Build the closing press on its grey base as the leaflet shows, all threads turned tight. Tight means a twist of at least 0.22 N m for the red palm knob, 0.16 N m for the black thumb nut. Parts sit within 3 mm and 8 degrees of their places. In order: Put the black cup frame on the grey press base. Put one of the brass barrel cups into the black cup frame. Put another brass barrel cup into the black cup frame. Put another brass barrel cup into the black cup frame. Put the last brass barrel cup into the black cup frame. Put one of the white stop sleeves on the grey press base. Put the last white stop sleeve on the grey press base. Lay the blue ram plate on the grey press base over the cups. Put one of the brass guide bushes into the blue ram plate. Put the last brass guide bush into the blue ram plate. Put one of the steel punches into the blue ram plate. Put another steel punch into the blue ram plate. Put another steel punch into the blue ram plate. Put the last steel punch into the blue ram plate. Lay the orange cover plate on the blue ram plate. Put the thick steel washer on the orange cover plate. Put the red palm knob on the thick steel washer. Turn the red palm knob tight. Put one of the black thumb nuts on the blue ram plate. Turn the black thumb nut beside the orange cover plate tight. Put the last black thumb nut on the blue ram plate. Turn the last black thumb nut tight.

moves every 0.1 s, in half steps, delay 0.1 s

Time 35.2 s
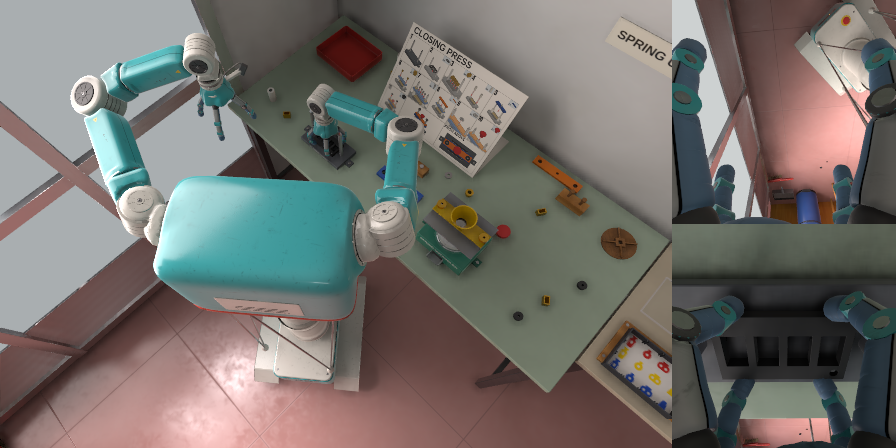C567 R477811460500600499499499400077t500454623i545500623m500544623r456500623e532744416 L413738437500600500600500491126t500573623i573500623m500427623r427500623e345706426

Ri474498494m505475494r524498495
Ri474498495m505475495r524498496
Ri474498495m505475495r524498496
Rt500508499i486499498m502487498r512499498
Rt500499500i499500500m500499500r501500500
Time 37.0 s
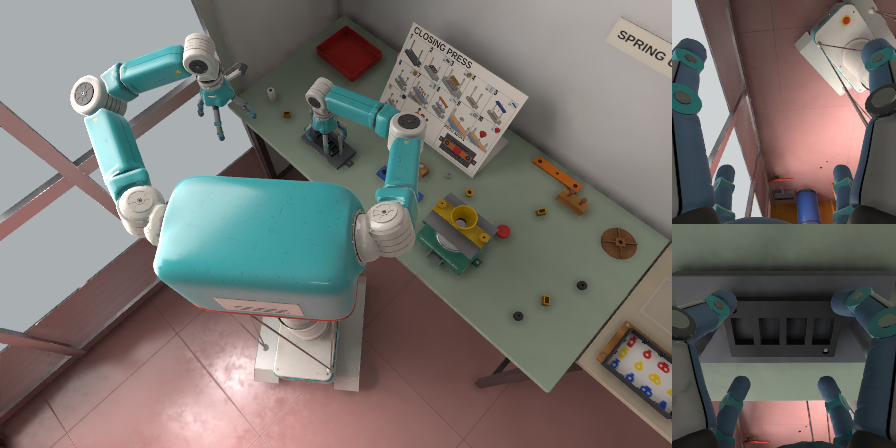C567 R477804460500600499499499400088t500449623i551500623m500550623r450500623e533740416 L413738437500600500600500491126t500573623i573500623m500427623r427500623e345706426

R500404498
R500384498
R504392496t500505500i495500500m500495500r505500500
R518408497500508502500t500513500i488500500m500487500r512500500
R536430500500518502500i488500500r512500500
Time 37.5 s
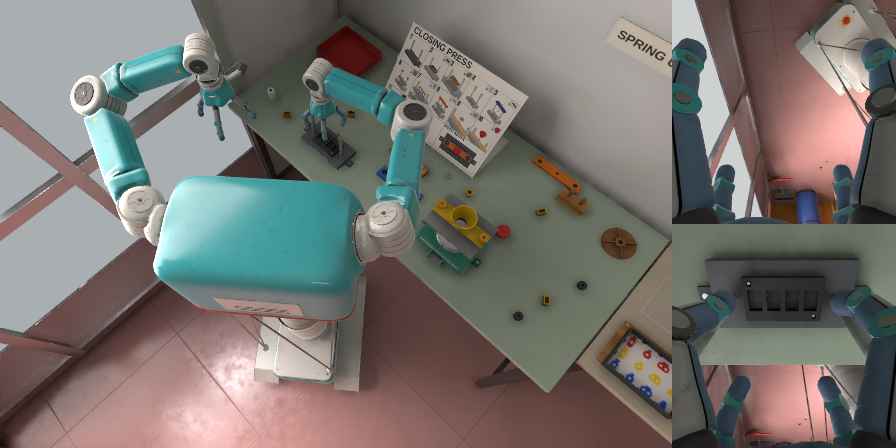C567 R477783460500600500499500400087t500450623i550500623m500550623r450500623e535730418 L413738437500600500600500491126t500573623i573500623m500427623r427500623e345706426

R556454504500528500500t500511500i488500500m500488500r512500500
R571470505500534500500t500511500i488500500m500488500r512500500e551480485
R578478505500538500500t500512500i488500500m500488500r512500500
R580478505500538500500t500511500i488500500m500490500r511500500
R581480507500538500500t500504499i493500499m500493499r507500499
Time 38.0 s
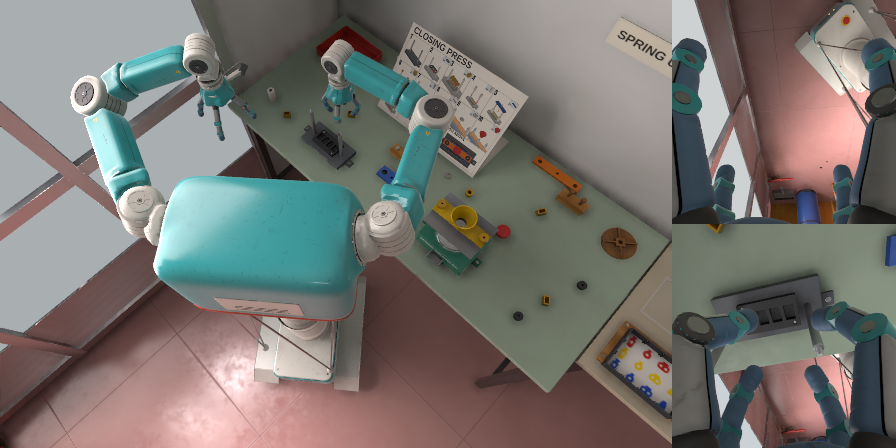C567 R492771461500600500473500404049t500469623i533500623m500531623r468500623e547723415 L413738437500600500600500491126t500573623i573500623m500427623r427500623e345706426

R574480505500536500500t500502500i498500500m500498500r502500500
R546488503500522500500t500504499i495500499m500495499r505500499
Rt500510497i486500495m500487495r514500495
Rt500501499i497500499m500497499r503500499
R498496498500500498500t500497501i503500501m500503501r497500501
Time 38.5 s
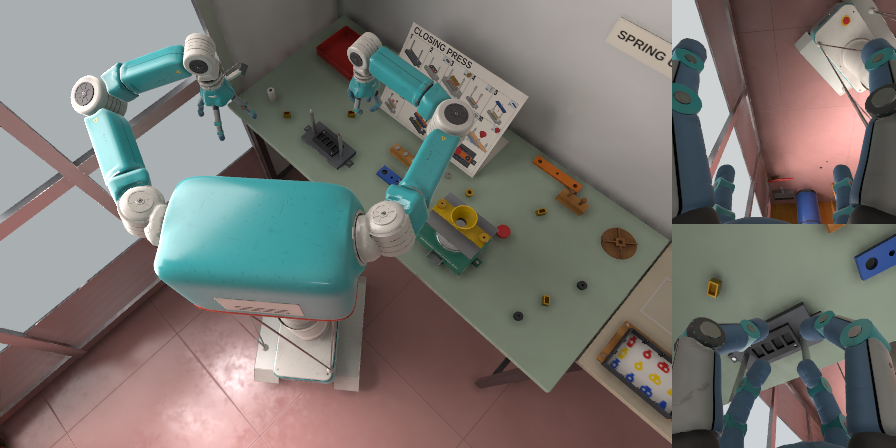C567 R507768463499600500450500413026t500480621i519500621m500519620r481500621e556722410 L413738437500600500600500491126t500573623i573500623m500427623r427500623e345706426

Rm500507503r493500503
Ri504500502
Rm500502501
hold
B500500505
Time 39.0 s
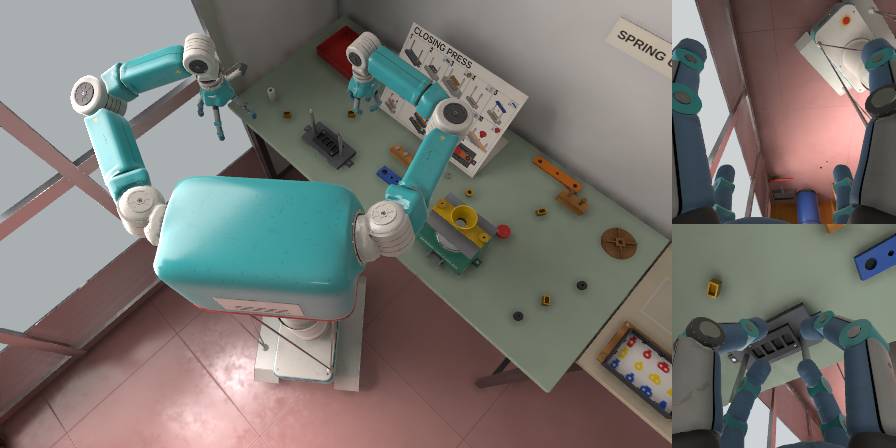C567 R507767463500600500450500413036t500475623i525500623m500525623r476500623e556722410 L413738437500600500600500491126t500573623i573500623m500427623r427500623e345706426

B500500518
R498498498 B501500537
L496496496 B501501550
R496498500 B501503552
B501505544
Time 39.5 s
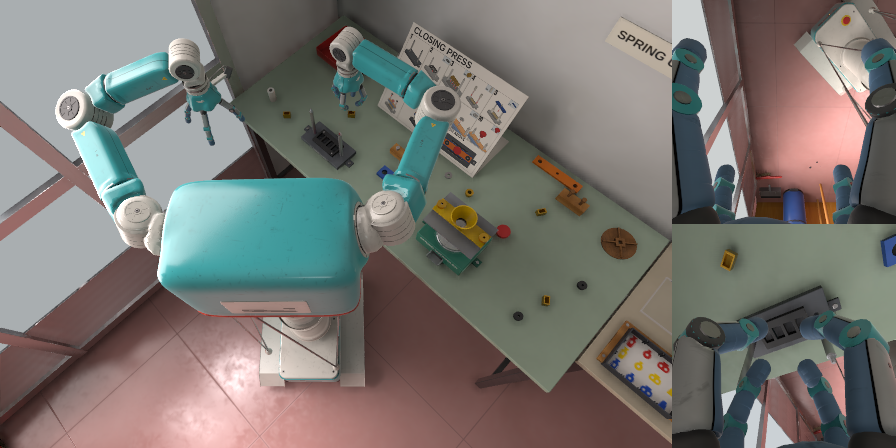C567 R494767469500600500460500408036t500475623i525500623m500525623r476500623e550722420 L403737433500600500600500502126t500573623i573500623m500427623r427500623e339706417

B501507528
hold
R504496496 L504498498
hold
hold
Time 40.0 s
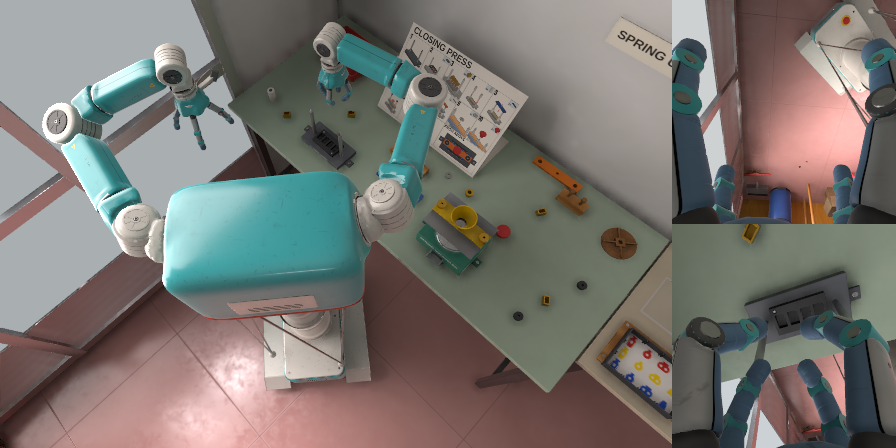C567 R486767472500600500467500406036t500475623i525500623m500525623r476500623e543722430 L398738431500600500600500509126t500573623i573500623m500427623r427500623e333706407

hold
hold
L500496496
hold
hold
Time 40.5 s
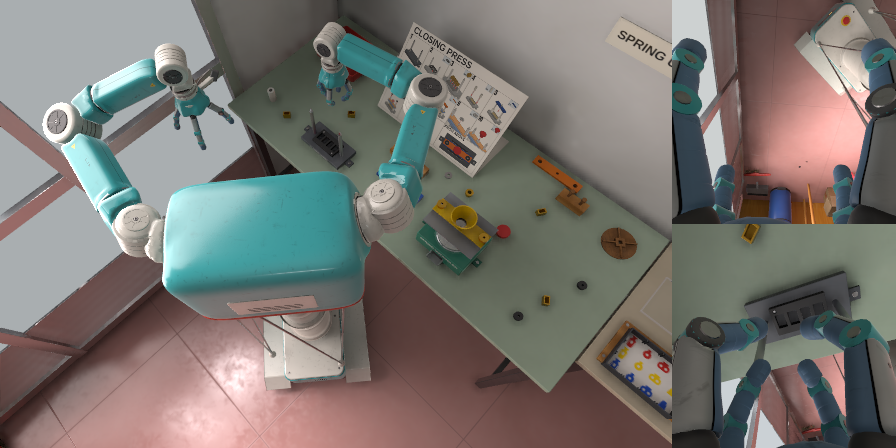C567 R486768472500600500467500406036t500475623i525500623m500525623r476500623e543722430 L398738431500600500600500509126t500573623i573500623m500427623r427500623e333706407

R510526515500516500500 B500500500
R518554532500532500500
R522566539500538500500
R522564539500540500500
R522562537502540500500
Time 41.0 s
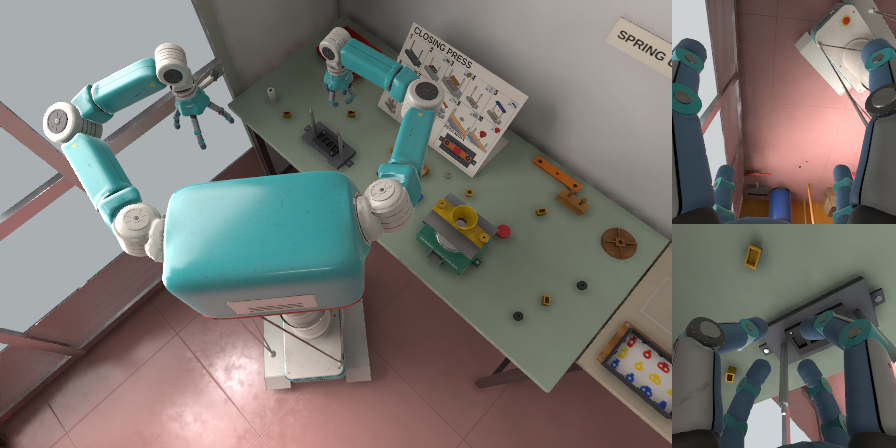C567 R489779479500600500447500415036t500475623i525500623m500525623r476500623e542727430 L398738431500600500600500509126t500573623i573500623m500427623r427500623e333706408

R524564537502538500500
R522564539500538500500
R520566537500536500500
R513572526502526500500
R509574513502514500500
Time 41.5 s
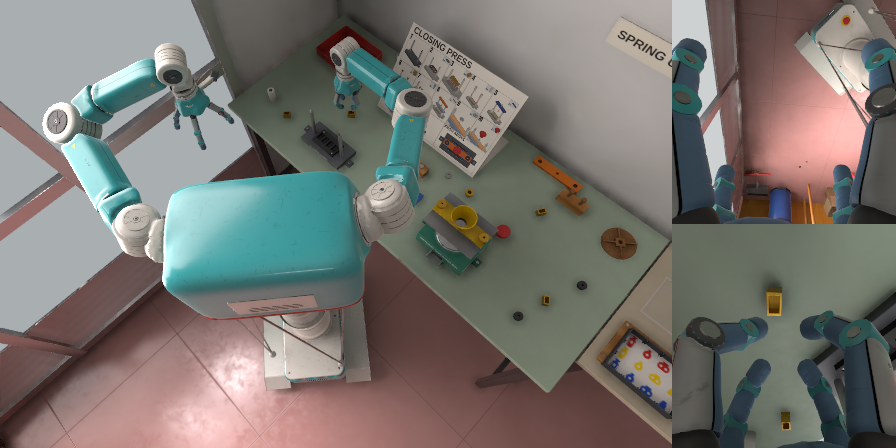C567 R495797489500600499421500438036t500475623i525500623m500525623r476500623e537735430 L398738431500600500600500509126t500573623i573500623m500427623r427500623e333706407

R504546504500506500500
hold
hold
hold
hold
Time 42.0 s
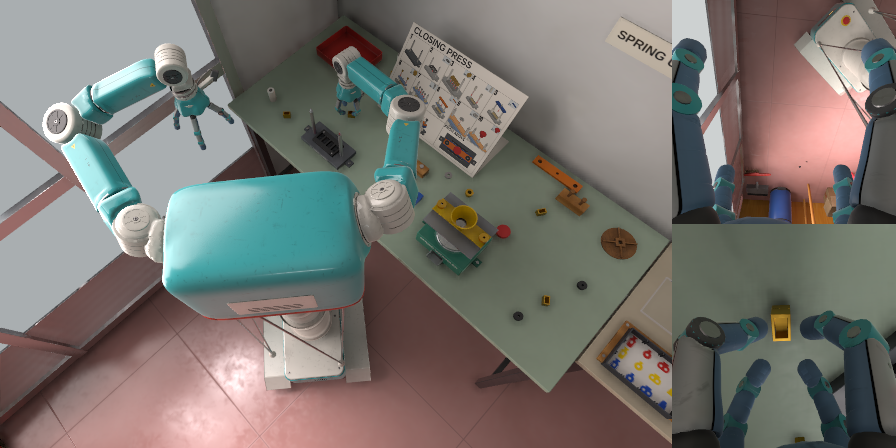C567 R496806490500600500419500442036t500475623i525500623m500525623r476500623e533741430 L398738431500600500600500509126t500573623i573500623m500427623r427500623e333706407

hold
R504510498500496500500
R508524499500494500500
R506530499500494500500
R502524498
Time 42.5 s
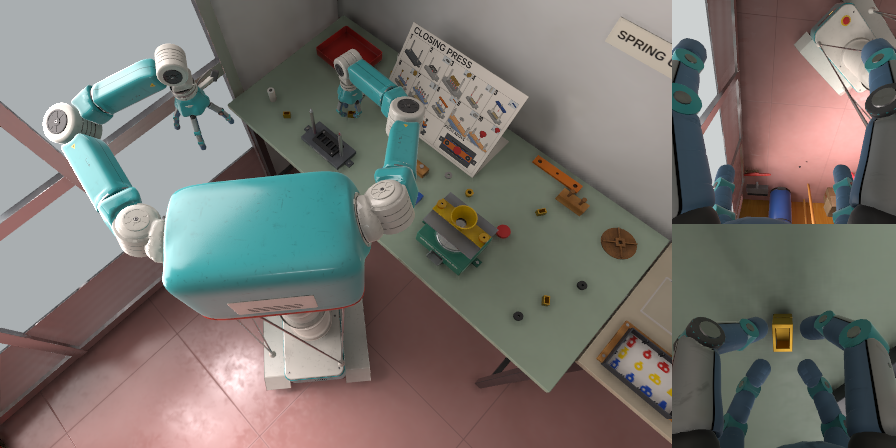C567 R497810490500600500420500439036t500475623i525500623m500525623r476500623e533742430 L398738431500600500600500509126t500573623i573500623m500427623r427500623e333706407

R500514498
hold
hold
hold
R500498500
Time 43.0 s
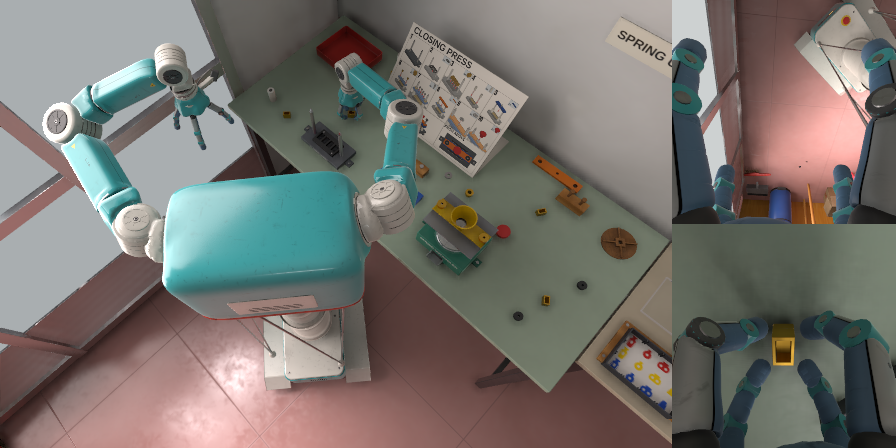C567 R497813490500600500421500439036t500475623i525500623m500525623r476500623e532744429 L398738431500600500600500509126t500573623i573500623m500427623r427500623e333706407

Rt500503500i496500500m500496500r504500500
R498498500t500504500i495500500m500495500r505500500
Rt500504500i495500500r505500500
Rt500504500i495500500m500495500r505500500
Rt500504500i495500500m500495500r505500500
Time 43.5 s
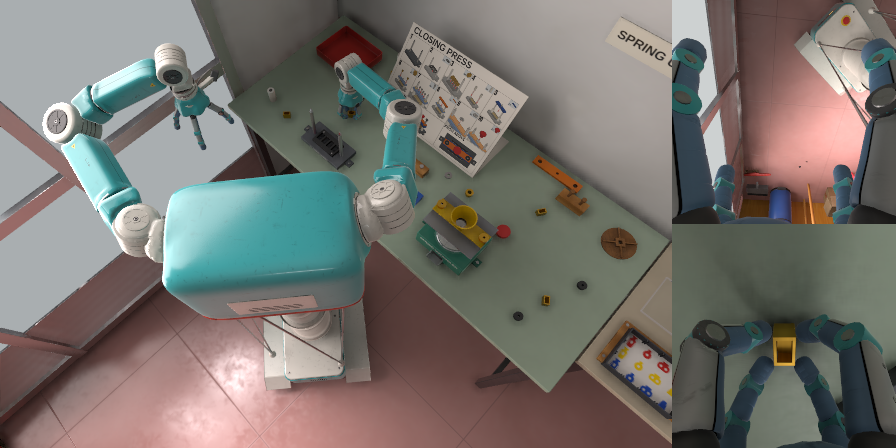C567 R497813491500600500421500439028t500479623i520500623m500521623r480500623e531744429 L398738431500600500600500509126t500573623i573500623m500427623r427500623e333706407

Rt500504500i495500500m500495500r505500500
Rt500501499i497500498m500497498r503500498
Rt500504498i492500496m500492496r508500496
R500496498t500505497i491500495r509500495
R500488498i492500497
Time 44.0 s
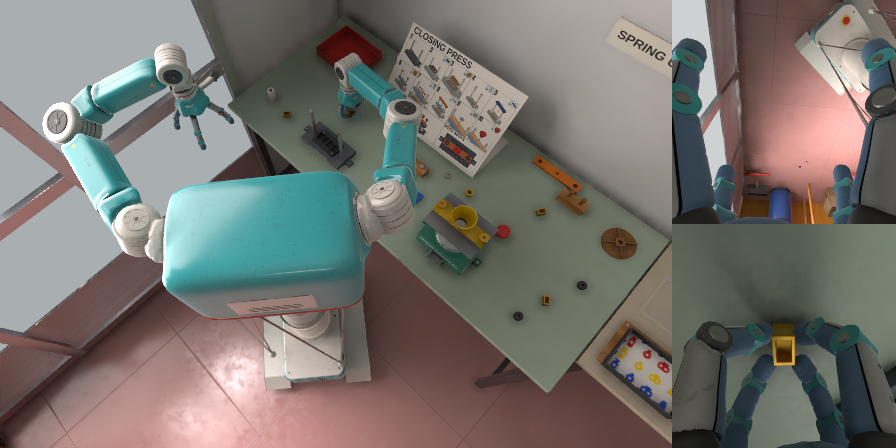C567 R497813491500600500421500439024t500481623i518500623m500518623r483500623e531744429 L398738431500600500600500509126t500573623i573500623m500427623r427500623e333706407

R500476498i493500497r507500497
R500456498
R500446498
R500462498e512478501
R500484498
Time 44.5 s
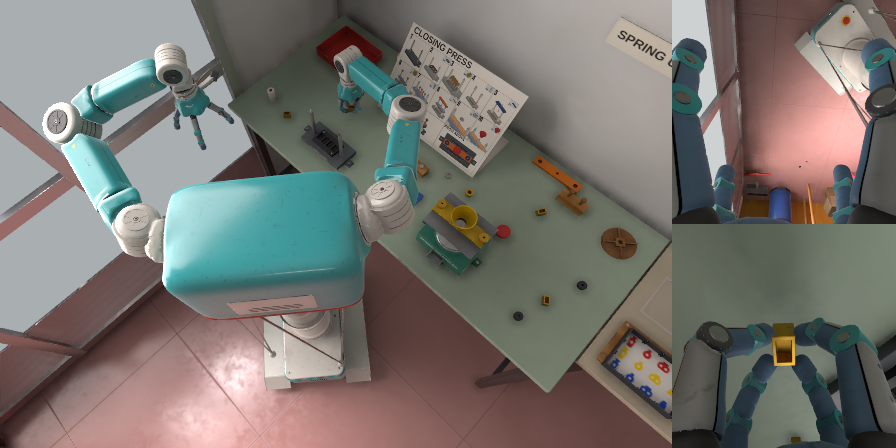C567 R497804491500600500421500439023t500481622i517500623m500518623r483500623e534740430 L398738431500600500600500509126t500573623i573500623m500427623r427500623e333706407

hold
hold
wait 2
R488478479500486500500
R476460461500470500500
R473450455500464500500
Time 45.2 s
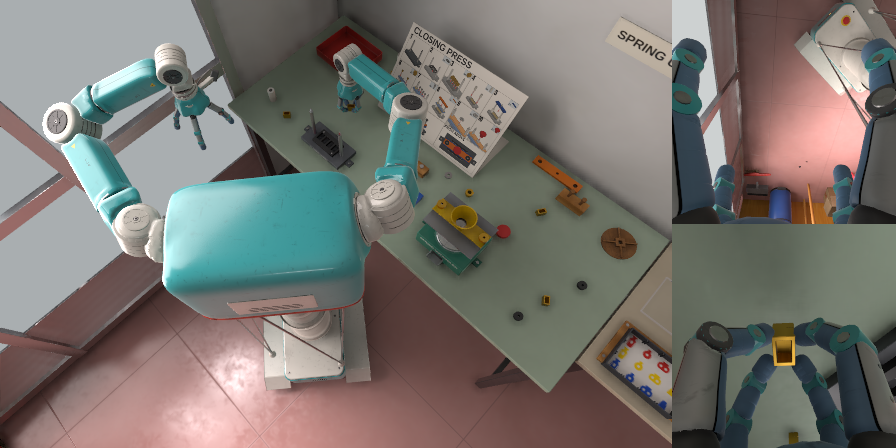C567 R496803489500600499423500436023t500481622i517500623m500518623r483500623e535738430 L398738431500600500600500509126t500573623i573500623m500427623r427500623e333706407

R471450454500464500500
R471450454498464500500
R473452455498464500500
R471452454498464500500
R471452454500464500500
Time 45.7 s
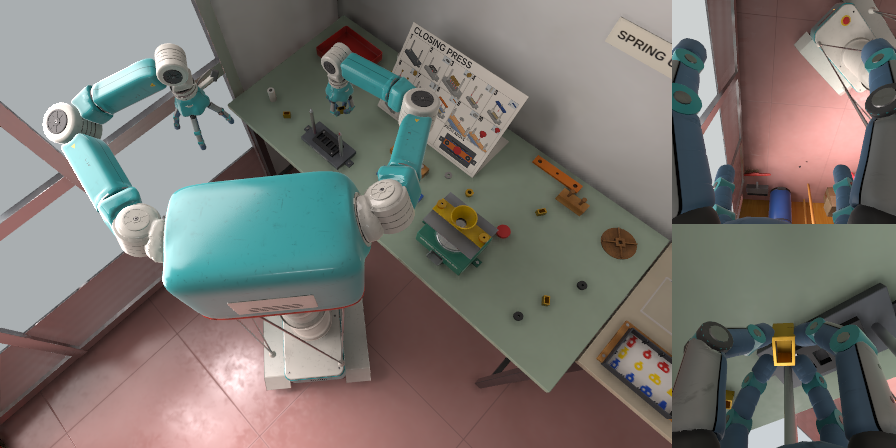C567 R488790477500600499449499414023t500481622i517500623m500518623r483500623e541733429 L398738431500600500600500509126t500573623i573500623m500427623r427500623e333706407

R471452454500464500500
R471452454498464500500
R473456457498464500500
R474462461500464500500e498476504
R478480467504472504500
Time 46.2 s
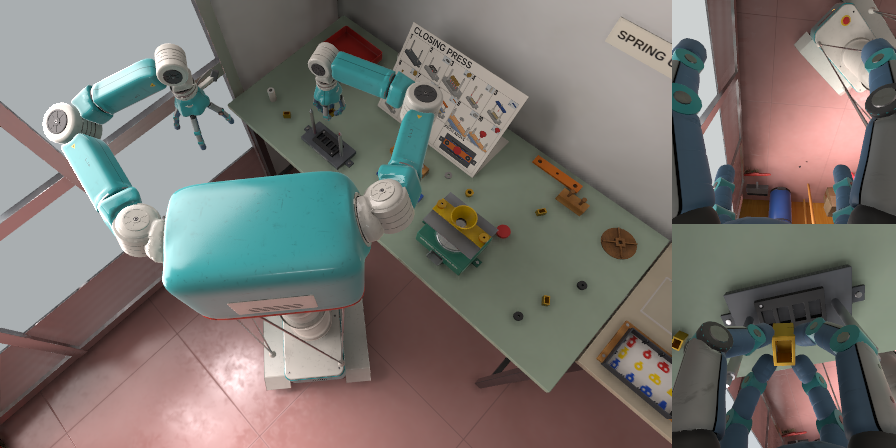C567 R480778466501600499481499402023t500481622i517500623m500518623r483500623e542728430 L398738431500600500600500509126t500573623i573500623m500427623r427500623e333706407

R478504477511480509500
R483536490518488516500
R488560501522496523500
R491568507518500518500
R491564509511500511500
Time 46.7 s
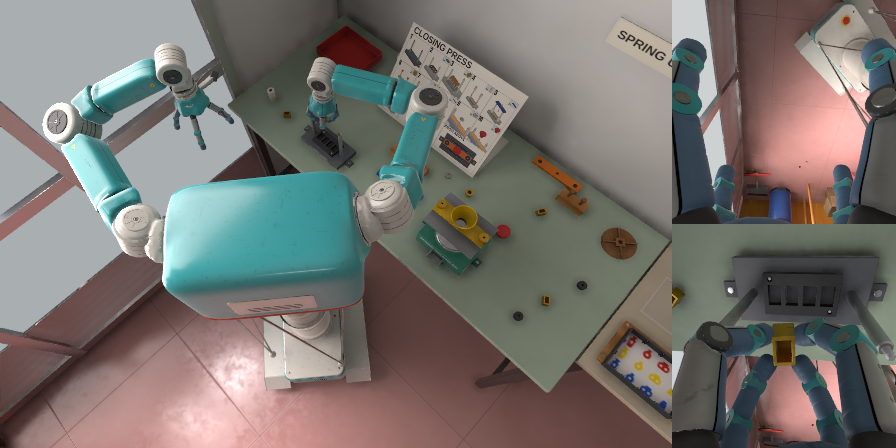C567 R475783462490599510497510401023t500481622i517500623m500518623r483500623e546732428 L398738431500600500600500509126t500573623i573500623m500427623r427500623e333706407

R489558509505500507500
R489556509
R491556509
R491552507
R496532504
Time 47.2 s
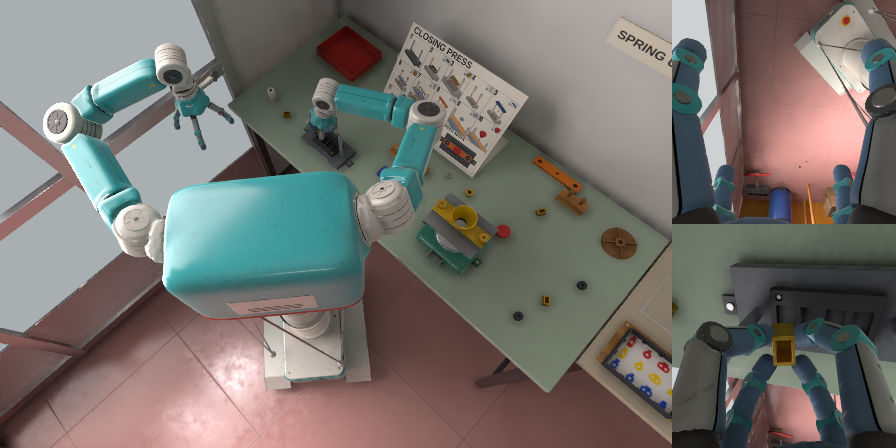C567 R472800464484598515496515401023t500481622i517500623m500518623r483500623e545742426 L398738431500600500600500509126t500573623i573500623m500427623r427500623e333706407

hold
hold
hold
R500500498504504498500
R498504498506508499500
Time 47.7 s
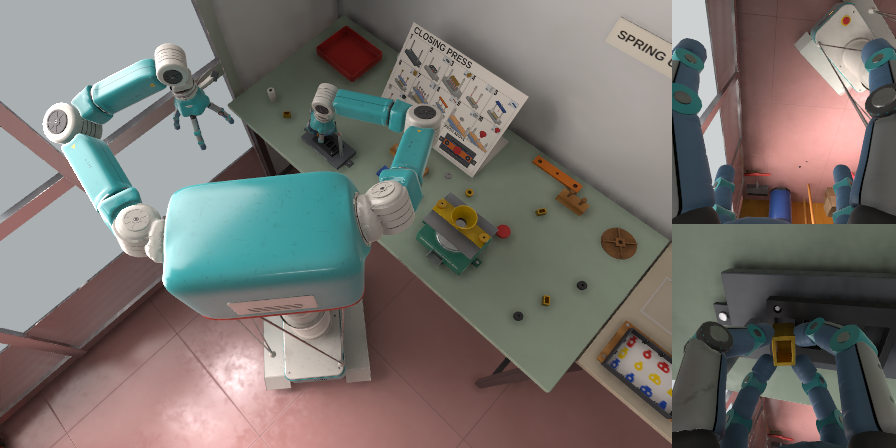C567 R471805465484598515496515401023t500481622i517500623m500518623r483500623e544744425 L398738431500600500600500509126t500573623i573500623m500427623r427500623e333706407

hold
R498498498502502500500
hold
hold
R500498498
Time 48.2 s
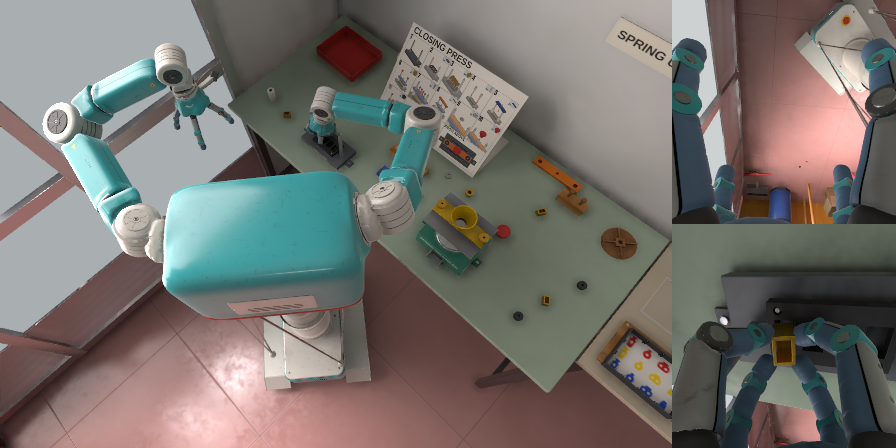C567 R471806465485597519492518402023t500481622i517500623m500518623r483500623e544745425 L398738431500600500600500509126t500573623i573500623m500427623r427500623e333706407

hold
R500500500
R500502500
R500506498
R500506498
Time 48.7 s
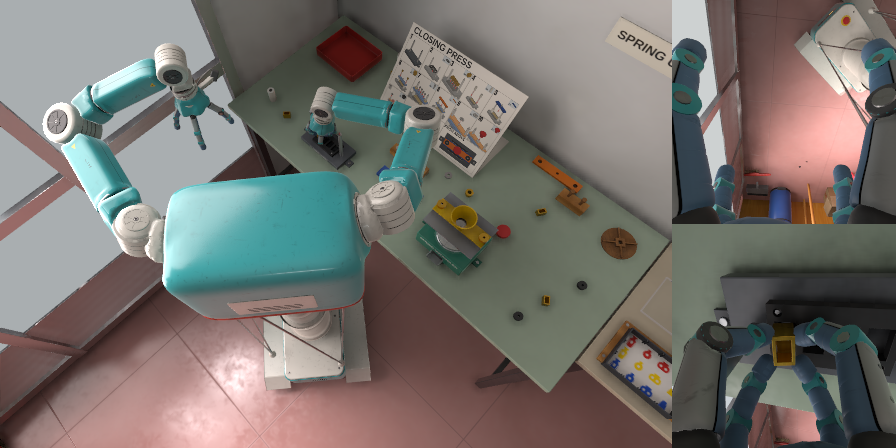C567 R471806465485597519492518402023t500481622i517500623m500518623r483500623e544745425 L398738431500600500600500509126t500573623i573500623m500427623r427500623e333706407

R500504498
hold
R500498498
hold
Rt500503499i495499498m500494497r505499498
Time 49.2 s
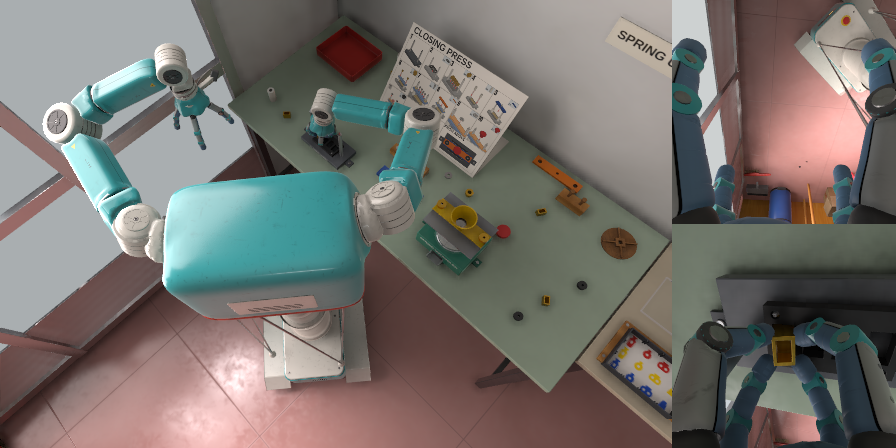C567 R471808465485597519493518402023t500481622i517500623m500518623r483500623e544746425 L398738431500600500600500509126t500573623i573500623m500427623r427500623e333706407

Rt500501499i498500499m500498499r502500499
Rt500499500i501500500m500501500r499500500
Rt500498500i502500500m500502500r498500500
Rt500497500i503500500m500503500r497500500
Rt500498500
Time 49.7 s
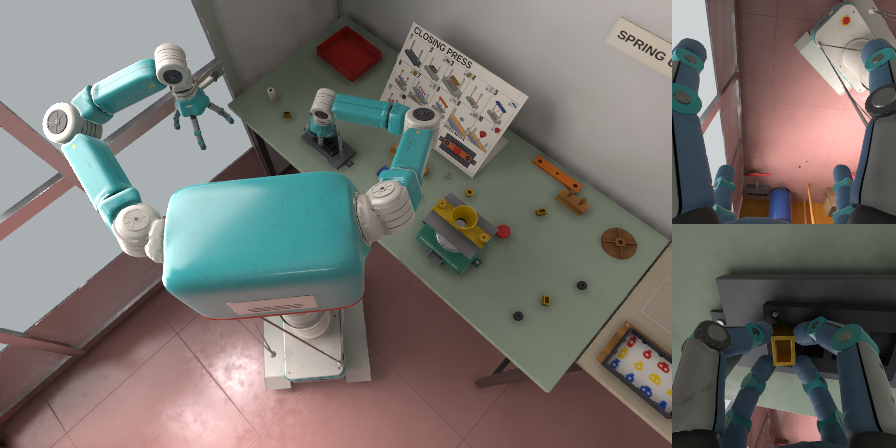C567 R471808465485597519493518402026t500480623i519500623m500519623r481500623e544746425 L398738431500600500600500509126t500573623i573500623m500427623r427500623e333706407

hold
Rm500502501
R500494498m500502501
R505472493m500503501
R507450489
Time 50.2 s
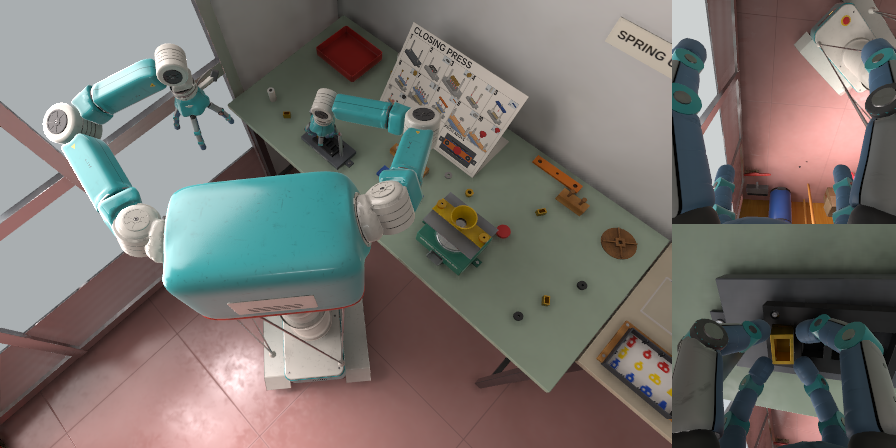C567 R471807465485597519493518402030t500477623i521500623m500521623r479500623e544746425 L398738431500600500600500509126t500573623i573500623m500427623r427500623e333706407

R505460493i501500500r499500500
Ri502500500r498500500
R500496498
hold
R502490496 L502502502500502500500t500496500i496500500m500504500r504500500
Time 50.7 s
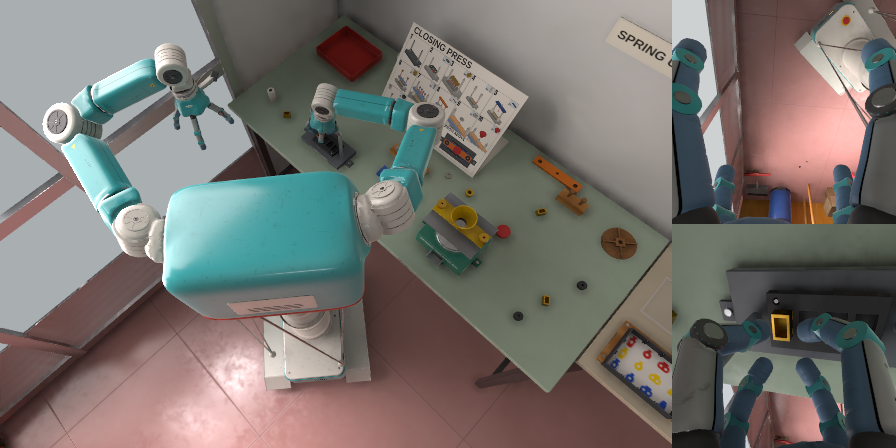C567 R472801464485597519493518402032t500477623i522500623m500523623r478500623e546743425 L398738431500600500600500509126t500573623i573500623m500427623r427500623e333706407

R507454491498498498500t500499501 L505530525500510500500t500488500i488500500m500512500r512500500e504498502
R512416485494498495500 L508560551500520500500t500488500i488500500m500512500r512500500e507496505
R514400485485500488500 L507572565500524500500t500490500i489500500m500511500r511500500e515508512
R516402484476500481500 L508574567500524500500t500494500i489500500m500511500r511500500
R515406476476500481500 L508574567502524498500t500495500i489500500m500511500r511500500
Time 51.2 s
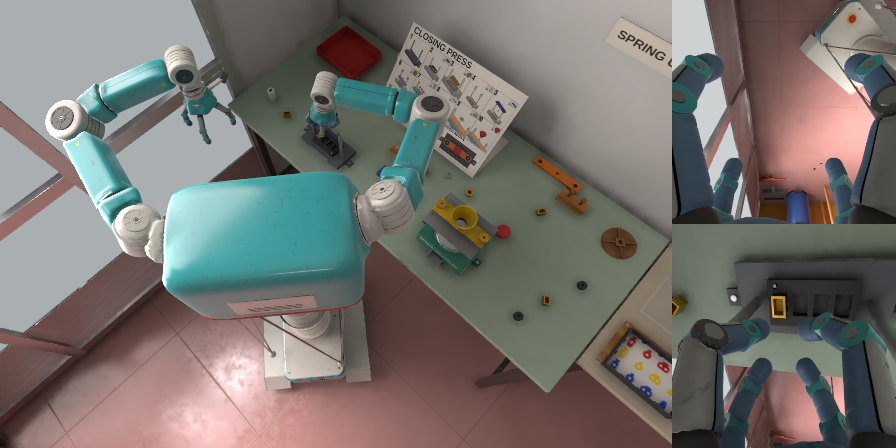C567 R474787461489598514494513401033t500476623i523500623m500523623r477500623e547735427 L399748440500600499600500497106t500560623i560500623m500440623r440500623e335707409

R517412462482500486500 L509576565502524498500t500495500i489500500m500511500r511500500
R521416444489500493500 L509574563502524500500t500494500i489500500m500511500r511500500
R520418432496500498500 L511574564502526500500t500493500i489500500m500511500r511500500
R521420426e530440487 L511574566502526500500t500492500i488500500m500512500r512500500
R521420426e530430485 L509574565502524500500t500491500i488500500m500512500r512500500
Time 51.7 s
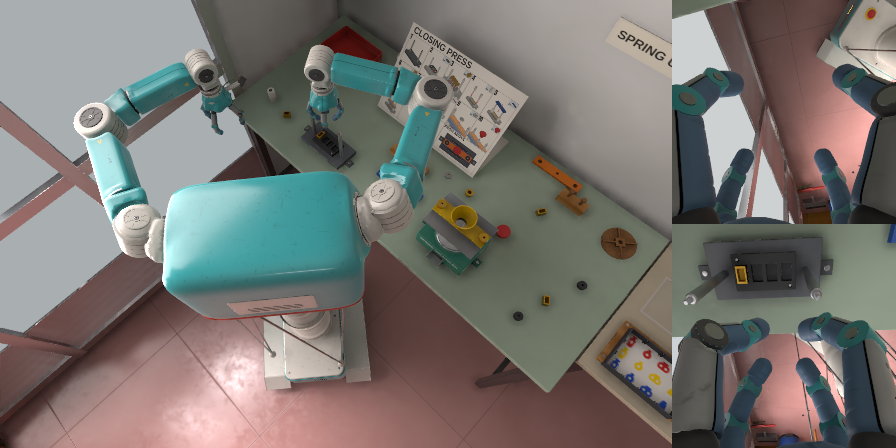C567 R479764450500600500494500400033t500476624i523500623m500523623r477500623e547722428 L402770459500600499597500474082t500551624i544500624m500456624r456500624e344719415

R521420424e530438481 L509572565502524500500t500491500i488500500m500512500r512500500
R518426430e524442481 L509568561502522500500t500490500i487500500m500513500r513500500
R513452455e512462487 L506542537502514500500t500488500i494500500m500506500r506500500
Re503482494 L501512512t500487499i494500499m500506499r506500499
Lt500493499i497500499m500503499r503500499
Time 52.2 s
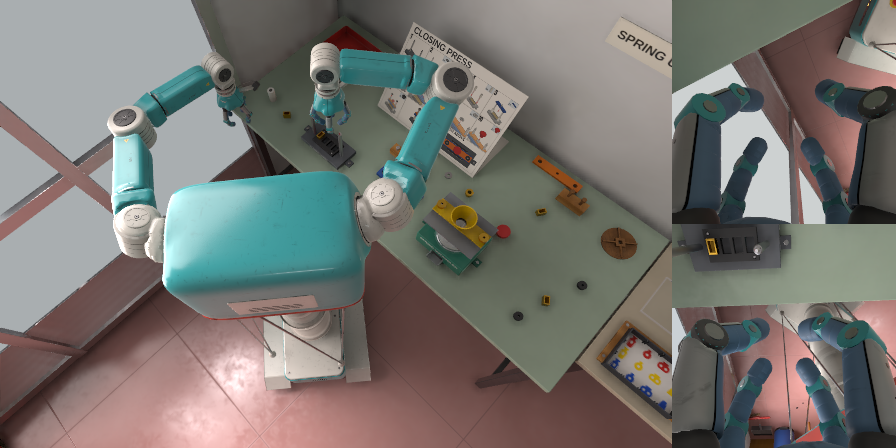C567 R484745433500600500494500400033t500476624i523500623m500523623r477500623e554706424 L404788474500600500590500456050t500536624i528500624m500472624r472500624e357728420

Lt500491497i483500494m500517494r517500494
Lt500497500i499500500m500501500r501500500
Lt500493498i491500497m500509497r509500497
L500494498t500485494i483500491m500517491r517500491
R498498498 L500492496t500500501i505500502m500495502r495500502
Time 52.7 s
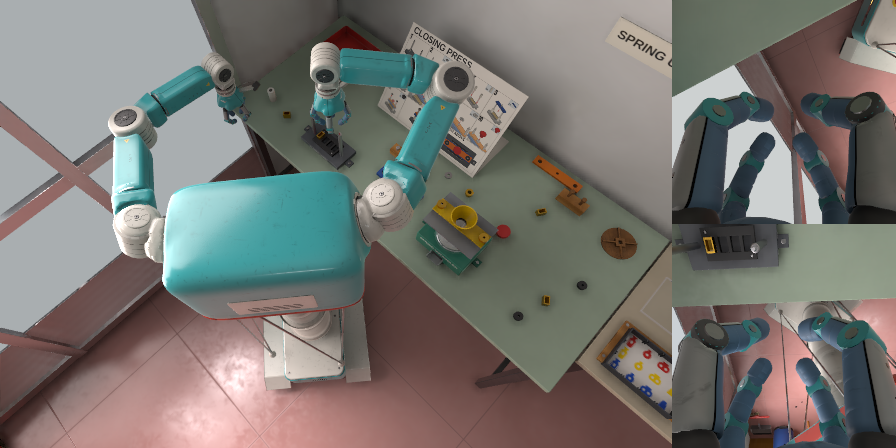C567 R484745433500600500494500400033t500476624i523500623m500523623r477500623e554705424 L404788475500600500590500456031t500525622i519500621m500481621r481500621e357728419

hold
hold
hold
hold
B501500497
